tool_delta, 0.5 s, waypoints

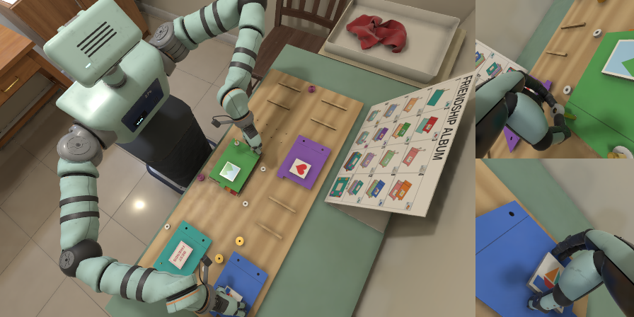R -111 741 -147, 1 100 0, 85 -1 -53, 65, tips 12 1 104, 18 78 105, 3 79 105. L -33 706 309, 0 100 0, -62 0 79, 6, tips 15 -27 90, 15 -52 91, 5 -38 53. Base. Camera 1551, -12 93 36, 99 13 0

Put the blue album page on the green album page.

R500500502500500500476t500507500i500491500m500492500 L500498509492500500494t501492497i502510495m500500500 B500500500
